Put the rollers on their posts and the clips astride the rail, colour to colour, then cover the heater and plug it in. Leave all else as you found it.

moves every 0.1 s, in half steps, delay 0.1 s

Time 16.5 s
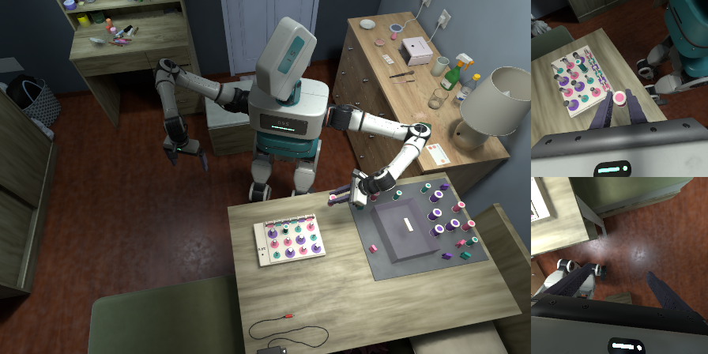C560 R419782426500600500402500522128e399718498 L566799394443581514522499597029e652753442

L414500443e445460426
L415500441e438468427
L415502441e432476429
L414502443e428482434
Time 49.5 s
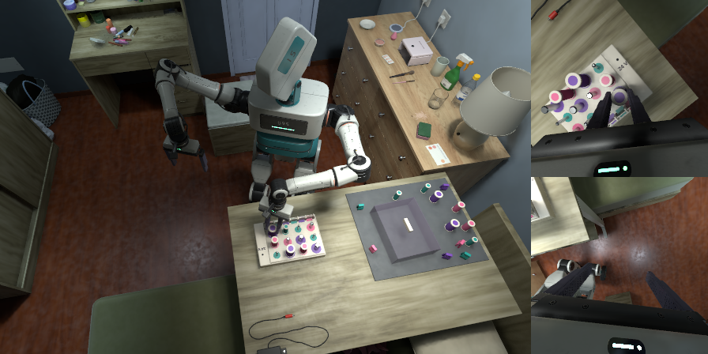C560 R419782426500600500402500522128e399718498 L506818368491597478408500538036e585743399

L500508500
hold
hold
hold
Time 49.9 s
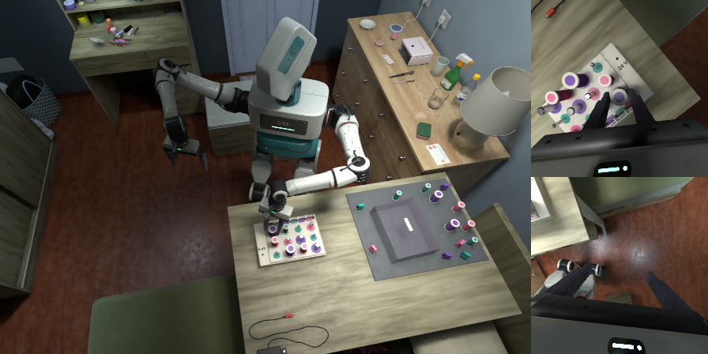C560 R419782426500600500402500522128e399718498 L506820368491597478408500538044e585744399

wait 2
L501478498
L505458498
L528448498499502502500
L553450497499504502491
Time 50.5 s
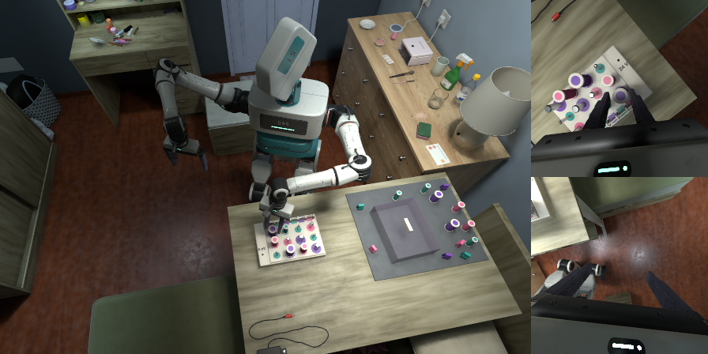C560 R419783426500600500402500522128e399718498 L507814367491597478408500539044e586742399

L581466493497504501500e578480518
L597482492497504501500
L606492496497506501500
L607498499497506501500
